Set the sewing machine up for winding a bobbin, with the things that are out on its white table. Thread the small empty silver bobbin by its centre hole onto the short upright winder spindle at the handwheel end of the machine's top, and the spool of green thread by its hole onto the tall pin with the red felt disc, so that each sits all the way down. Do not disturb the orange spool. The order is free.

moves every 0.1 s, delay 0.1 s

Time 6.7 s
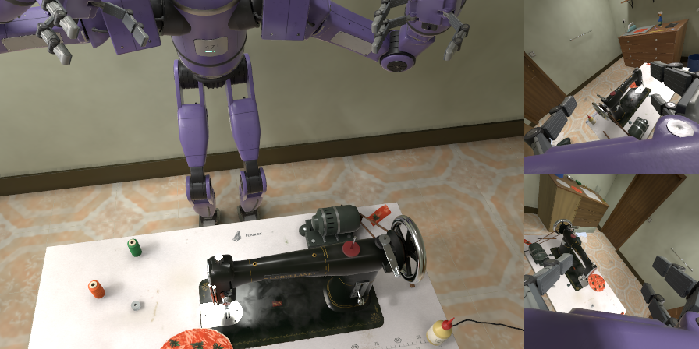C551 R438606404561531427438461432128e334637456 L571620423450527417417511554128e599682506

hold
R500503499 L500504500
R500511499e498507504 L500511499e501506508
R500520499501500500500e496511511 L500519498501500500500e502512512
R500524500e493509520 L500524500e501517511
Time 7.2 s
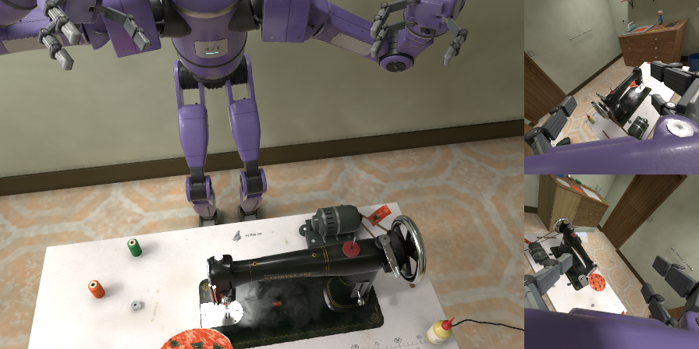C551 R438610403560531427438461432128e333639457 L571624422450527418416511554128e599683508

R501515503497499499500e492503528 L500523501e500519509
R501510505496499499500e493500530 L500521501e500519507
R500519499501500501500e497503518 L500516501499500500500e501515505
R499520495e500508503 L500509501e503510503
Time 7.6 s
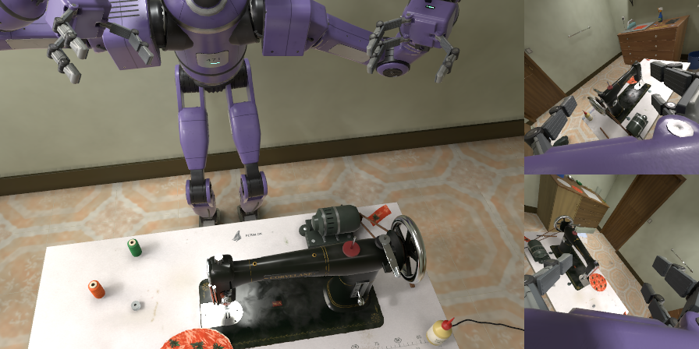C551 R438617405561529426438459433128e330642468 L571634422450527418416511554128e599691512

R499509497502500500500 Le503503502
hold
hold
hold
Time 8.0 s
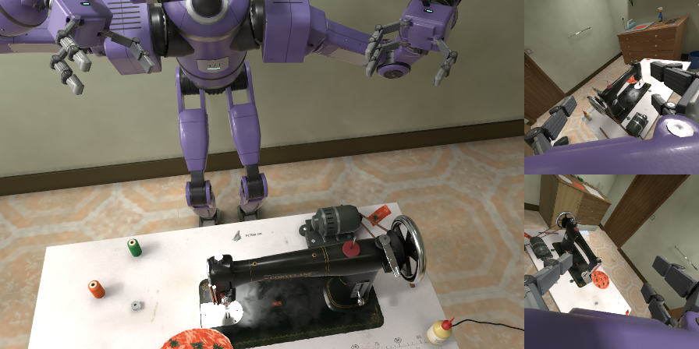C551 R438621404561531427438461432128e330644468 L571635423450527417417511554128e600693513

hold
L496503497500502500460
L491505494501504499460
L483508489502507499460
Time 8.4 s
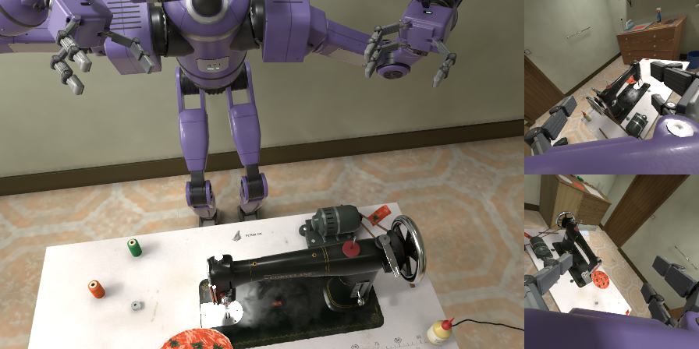C551 R438621403561532427438461432128e330644468 L570636422449527419418511556128e600694513

L474511484504510498500
R500500499 L465515478504513497460
L460517475504514497460
L458517475505514497460
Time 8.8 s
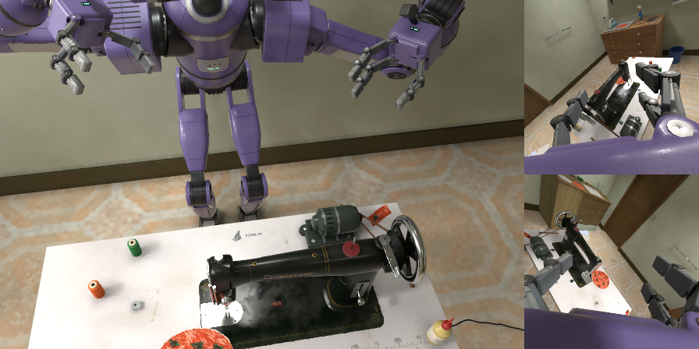C551 R438621403561532427438461432128e330644468 L557641414437533430428511569087e602690508

L457516476504513497460
L456516476504512497500
L456516477504511497500
L456515477503510496500
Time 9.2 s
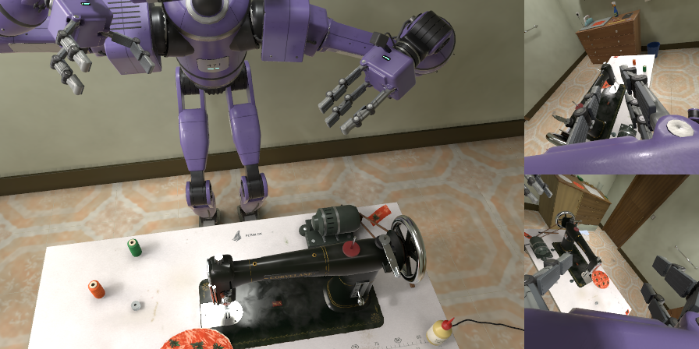C551 R438621403561532427438461432128e330644468 L538649403427541446444508582043e605681498

L455514478503508496500
L455514479503506496500
L456515479503505496500e498469466
L457515480503504496500e493484458
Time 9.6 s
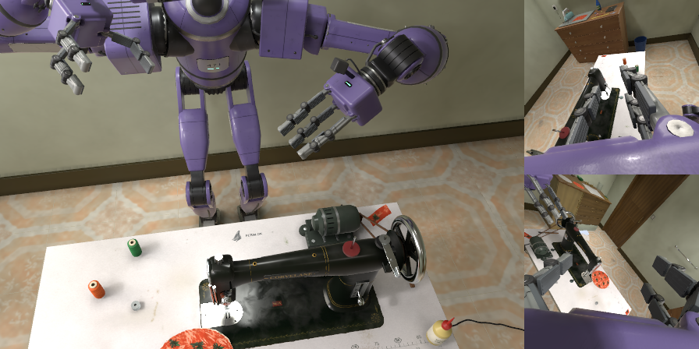C551 R438621403561532427438461432128e330644468 L518656393424549457454507589043e607665485

L457515480503502496500e488497452
L455516481503501495500e483504447
L454517481504500494500e478506444
L455518481504498493500
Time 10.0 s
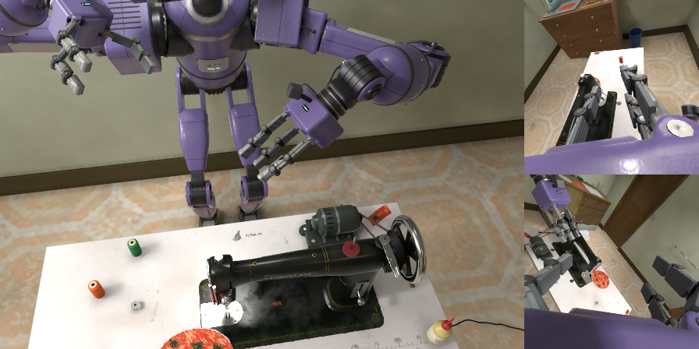C551 R438621403561532427438461432128e330644468 L499663385426556463458505591043e602662464

L456519481504497492500
L456522482505497492500
L457524481506496491500
L458525481506496490500
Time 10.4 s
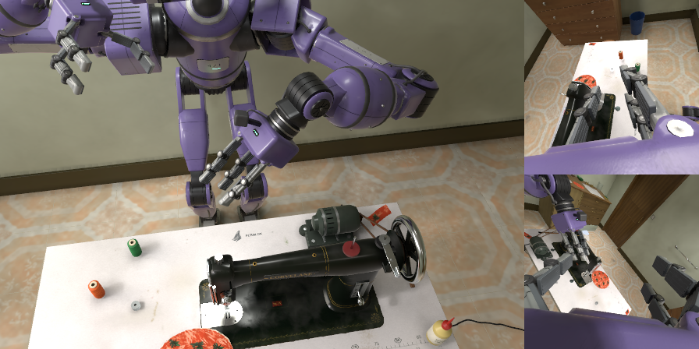C551 R438621403561532427438461432128e330644468 L480672377435568465456503590043e588664441

L459526481506495490500
L460529481507495489500
L462530481507495489500
L463532481508495488500
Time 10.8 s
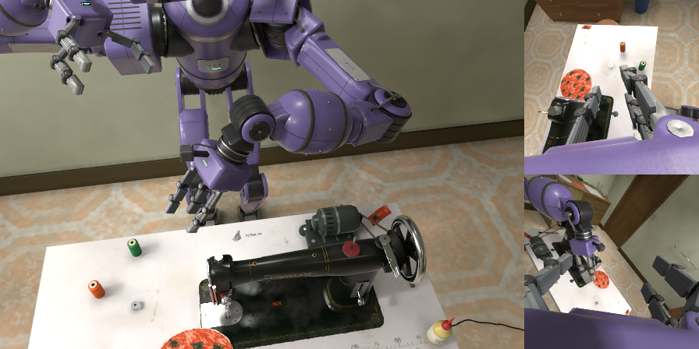C551 R438621403561532427438461432128e330644468 L462685368449581470450502587043e569664421

L465534481508495487500
L466535481509495487500
L468536481509495487500
L470538481509496487500
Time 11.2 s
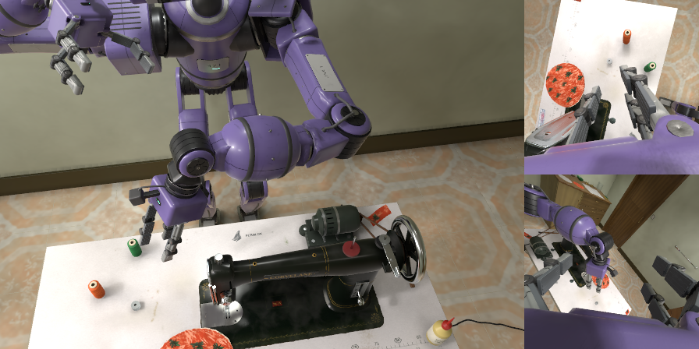C551 R438621403561532427438461432128e330644468 L448700360468592479445500583043e545663409

L471539481509496486500
L473539482509497487500
L475538483509498488500
L481533486507498489500
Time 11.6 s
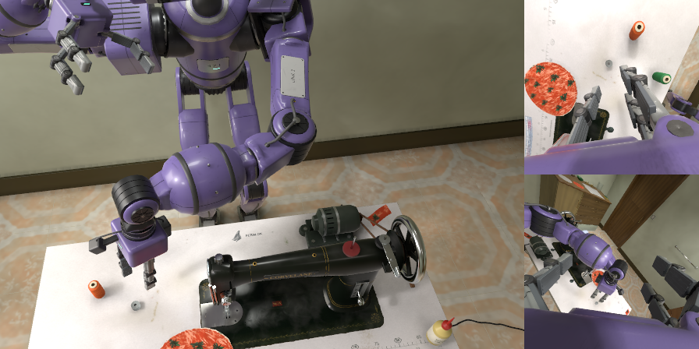C551 R438621403561532427438461432128e330644468 L436717352488599492441499581043e516662404

L486526490505499492500
L491519494502499495500
L495513497501499497500
L498507498
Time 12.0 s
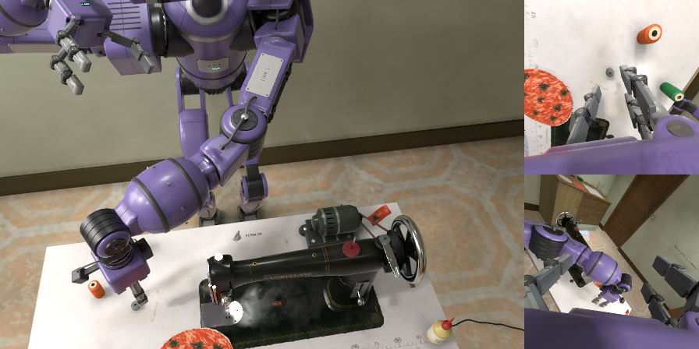C551 R438621403561532427438461432128e330644468 L431727348499600500439500580043e491663408

L499503499
L499502500
hold
hold
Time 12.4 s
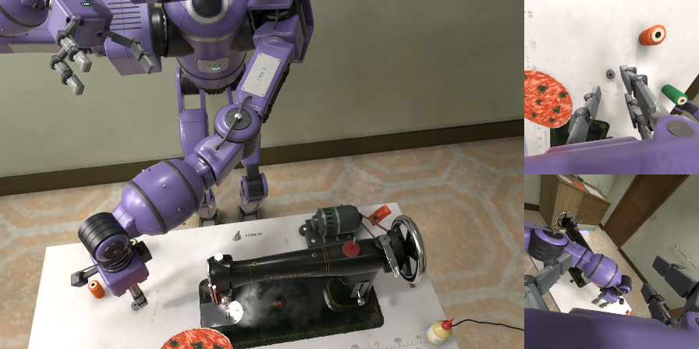C551 R438621403561532427438461432128e330644468 L430729347500600500439500579043e488663409

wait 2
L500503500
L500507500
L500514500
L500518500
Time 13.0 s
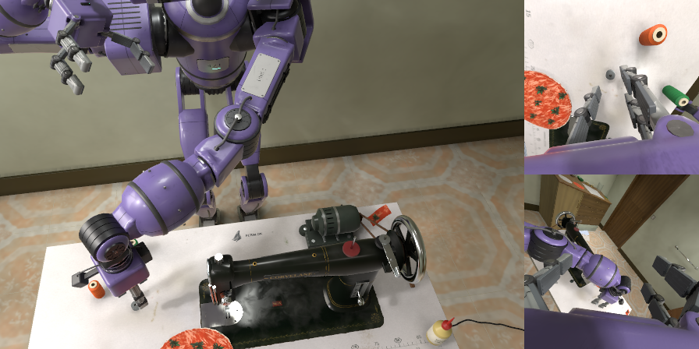C551 R438621403561532427438461432128e330644468 L430730347500600500439500579043e488664409

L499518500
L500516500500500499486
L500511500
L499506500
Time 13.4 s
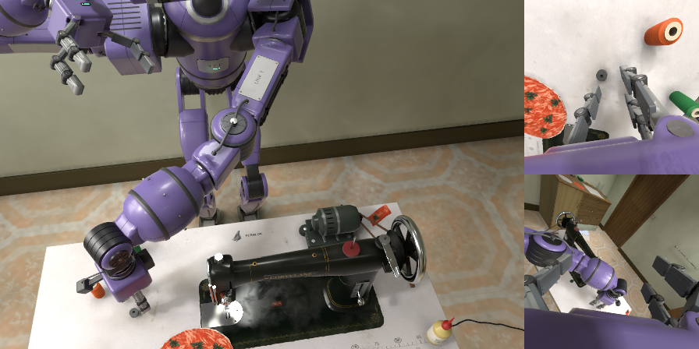C551 R438621403561532427438461432128e330644468 L430738347500600500439500579043e485667410

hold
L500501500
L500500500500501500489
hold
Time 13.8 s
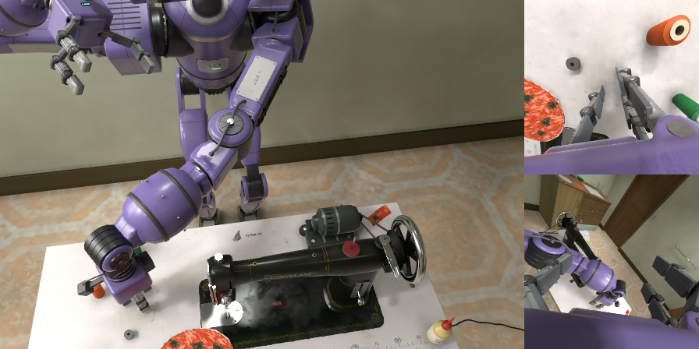C551 R438621403561532427438461432128e330644468 L430740347501600500439500579029e484668411

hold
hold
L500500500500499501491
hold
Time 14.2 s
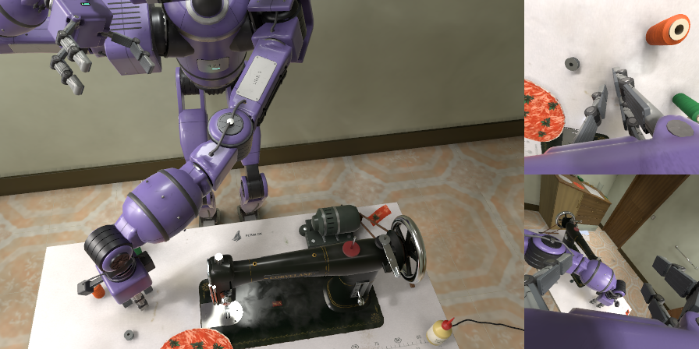C551 R438621403561532427438461432128e330644468 L430740347501600500440500580018e484668411

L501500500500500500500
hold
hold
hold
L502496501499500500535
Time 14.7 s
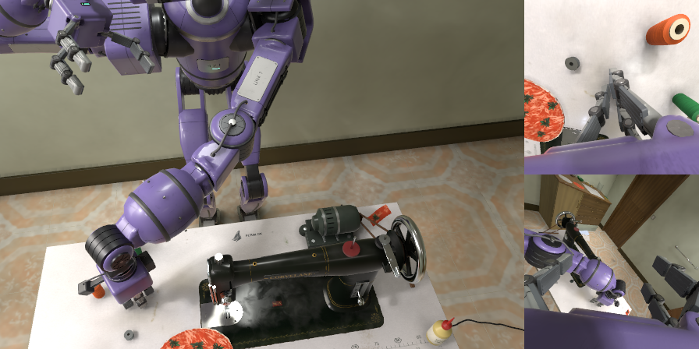C551 R438621403561532427438461432128e330644468 L430740348500600500439500580007e485668410

R500501500500500500460 L505492504498499501500
R499503497500499500460 L511489509497498503500
R498506494500499500460 L517487515497497505500
R496510491501497500500 L523487519496497507500
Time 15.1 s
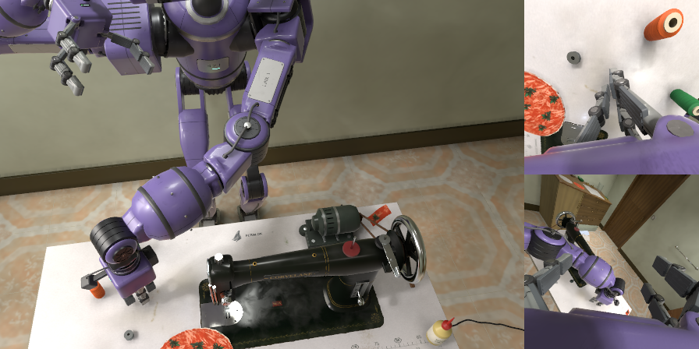C551 R438622403561531428439461431128e330645469 L432736349498600497438502579011e496669407

R494515487501495499500 L527486522494496509500
R491520483501494499460 L531486525493496510500
R488528477502491499460e496515516 L536486527491496511500
R485534472503489499460e497516512 L541487528490495512500
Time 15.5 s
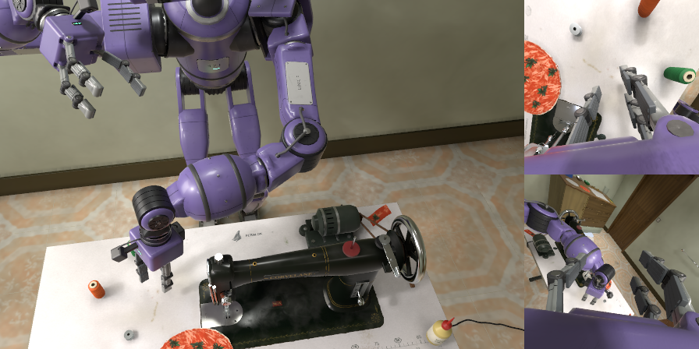C551 R435628397567532432443462427088e329650472 L444730359487598486434501575042e527671406

R484538471503488499460e499517505 L544488527490496513500e543505515
R484539471502488499460 L546490524489497513500e573513538
R484540471503489499469 L549491521488497514500e575511548
R486540473503489499500 L552493518489497512500
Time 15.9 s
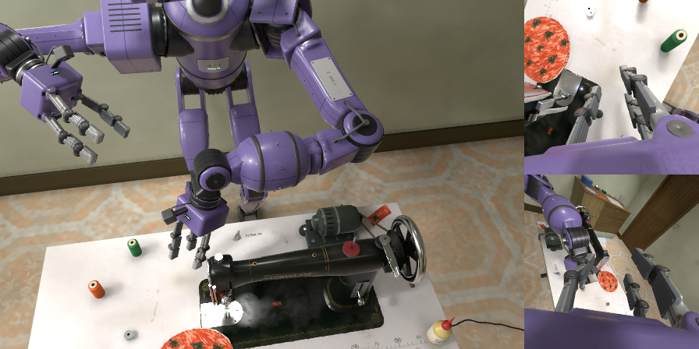C551 R428644384579533447457467416054e328657475 L463725370471590469429501570042e560675418

R487542474504490500500 L552494512490497510500
R487544475505491502500 L552496508492497508500
R490545476506492504500 L554497505494496506500e543483551
R493545477508493506500 L554497504496495504500e537476548
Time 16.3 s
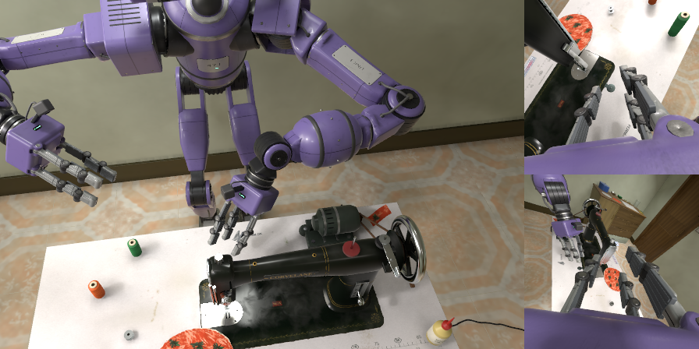C551 R422663373586535463471473408042e330661468 L485722377459579454426500567042e587675442

R497543479509496508500 L551497504498495502500
R499541480509498510500 L548496504499494500500
R500536482508500512500 L540497504500494499500
R499529484507501513500e510486476 L531498503501496499500
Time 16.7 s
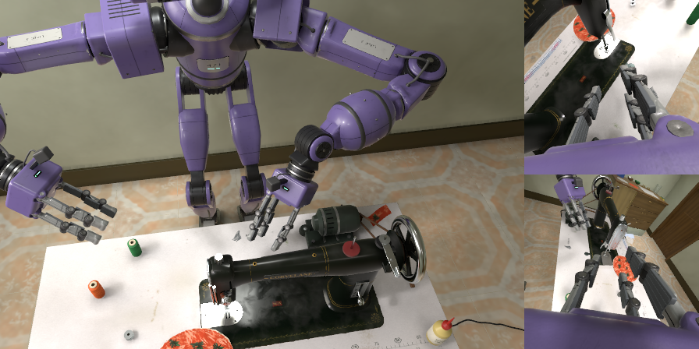C551 R421682363584548476482483403042e333653455 L508720378460575447420500560042e600664461

R500526485506502513500e508507478 L524498503501497500500
R502528484506502514500 L518498502501497500500
R503528483507502516500 L512499502
R503527482507503517500 L506501501500499499500
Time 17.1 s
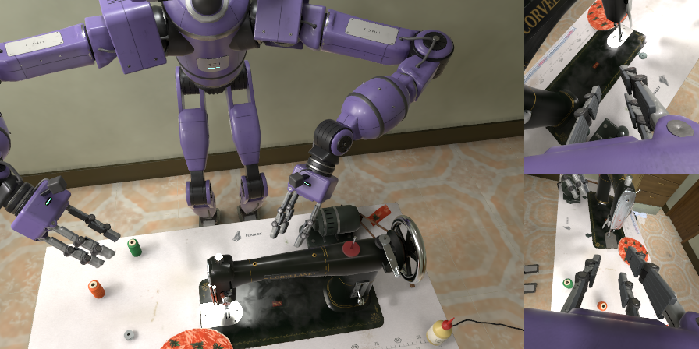C551 R421694356573565480483489402042e338653444 L519719380463576446417500556042e603657469

R503524482506503517500 L502500500
R503523482506503517500
R503523481506503517500
R503522481505503517500
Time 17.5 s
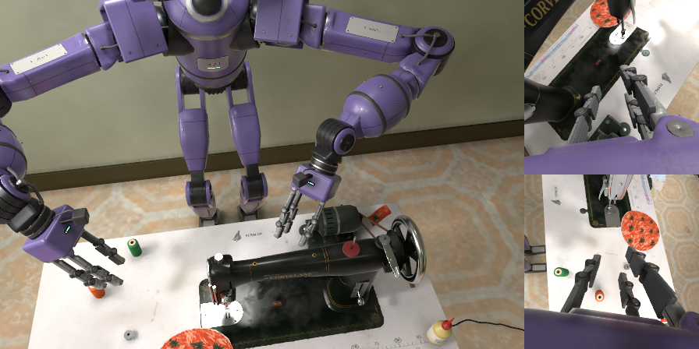C551 R422706348553583486481496402042e346660430 L521719380465576445417501555042e604656470

R503522481505503517500
R503522481505503517500
R502522480505503517500
R502522480504502516500
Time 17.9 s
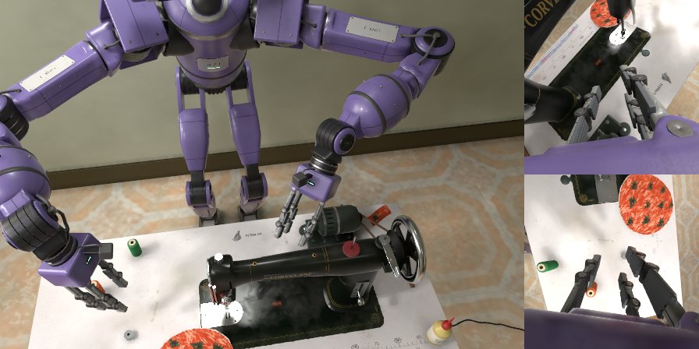C551 R423715340530595492478499403042e359664415 L521719380465576445417501555042e604656470

R502522481504502515500
R501519485503502513500e530501479
R501515488502501510500
R500512492501500507500
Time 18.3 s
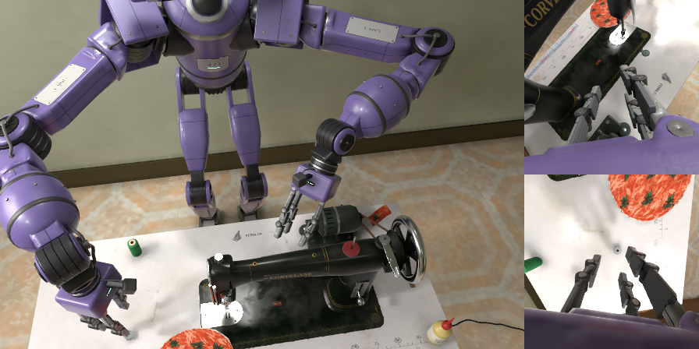C551 R424725332507600498474500403042e374666404 L521719380465576445417501555042e604656470

R500509495501500504500
R500506498500500502500
R500503499
hold
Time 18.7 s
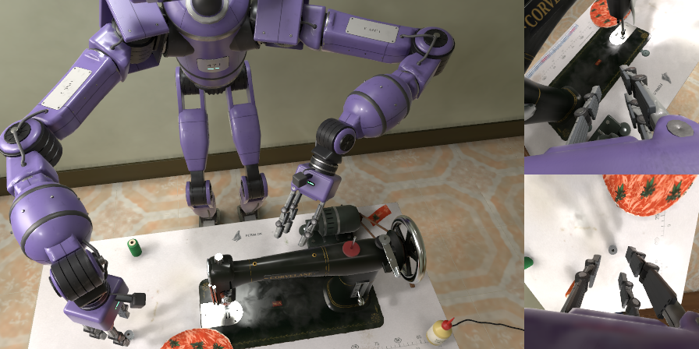C551 R424728329500600500474500403042e380667401 L521719380465576445417501555042e604656470

hold
hold
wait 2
R500503500
R500508501501501500500
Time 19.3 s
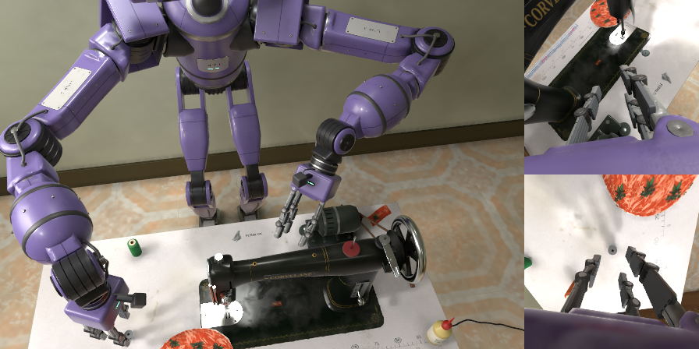C551 R424729329500600500474499403042e380667401 L521719380465576445417501555042e604656470

R500515501
R500519501
R500519501
R500515500500500500486
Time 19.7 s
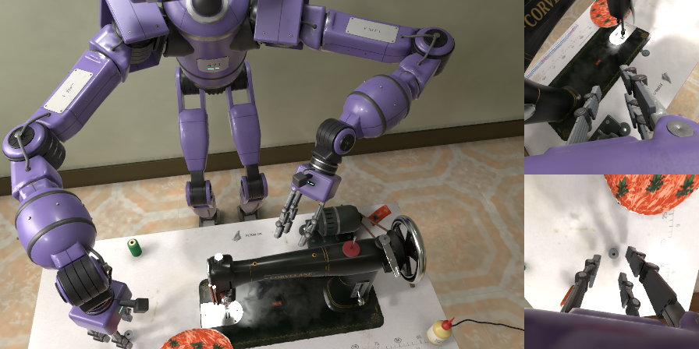C551 R424736329500600501473501404042e381669401 L521719380465576445417501555042e604656470

R499511500
R500507500
hold
hold
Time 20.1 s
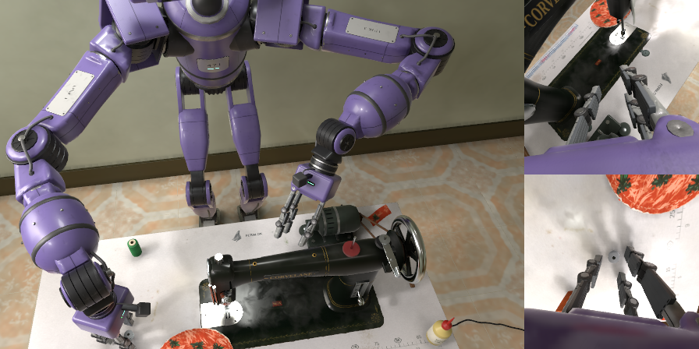C551 R424740329500600501473501404030e381672401 L521719380465576445417501555042e604656470

R500499500499500500490
hold
hold
hold
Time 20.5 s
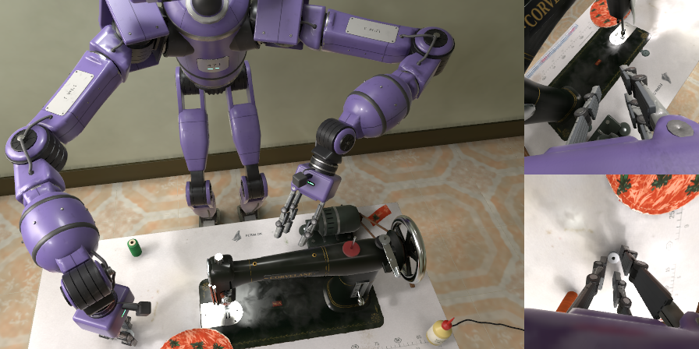C551 R424740329500600500473500404018e381672402 L521719380465576445417501555042e604656470

R500500500500500500490
hold
hold
hold
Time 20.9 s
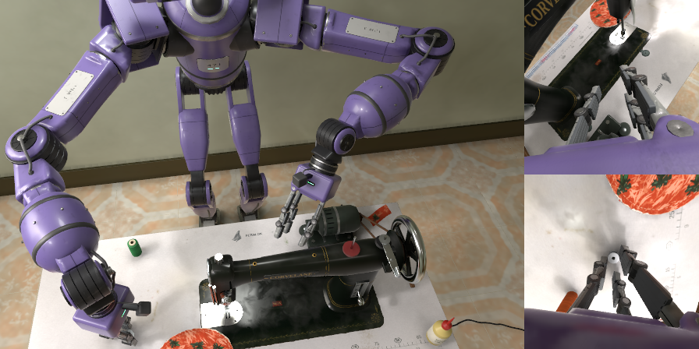C551 R424740329500600500473500404016e381672402 L521719380465576445417501555042e604656470

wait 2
R500496501
R502490503500500499500
R509485510499500495500
R516483519498500491500
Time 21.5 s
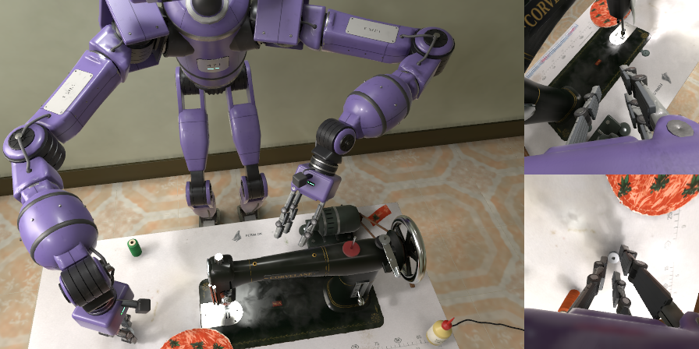C551 R425737330501600499473500404016e380671402 L521719380465576445417501555042e604656470

R523484529497500487500
R529487536497499485500
R531492540497499485500
R532495540498500486500
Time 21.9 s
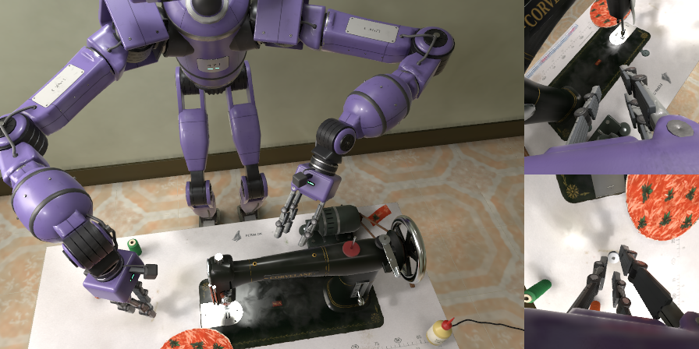C551 R435730344520598494474499403016e368670409 L521719380465576445417501555042e604656470

R532498540499500491500
R532501541500500497500
R532504541502500504500
R531507540504500509500
